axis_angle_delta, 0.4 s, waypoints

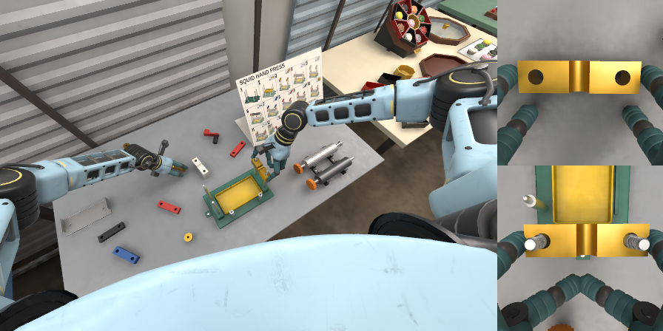R 408 -140 153, -12 33 -94, 94 35 0, 83, tips 18 -45 131, 19 54 131, -19 5 125, -19 -5 125. L 546 226 23, 29 -16 -95, -49 -87 0, 89, tips 19 52 131, 19 -53 131, -19 -44 131, -19 44 131. Base. Camera 118 -14 742, 46 -10 -88, -21 -98 0

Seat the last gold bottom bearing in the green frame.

right position: -0.1 -0.1 -7.4; rotation: 0.57 -0.82 -0.06 0.2; gripper: 6.8; thumb: 0.0 3.2 -0.6; index: 0.0 -5.1 -0.8; middle: 0.0 -1.6 -1.1; ring: 0.0 1.6 -1.1
left position: 0.0 0.1 0.0; rotation: 0.60 -0.51 0.62 0.1; gripper: 6.8; thumb: 0.0 -0.6 0.1; index: 0.0 1.1 0.1; middle: 0.0 1.6 -0.1; ring: 0.0 -1.6 -0.1
base: 0.0 0.0 0.0
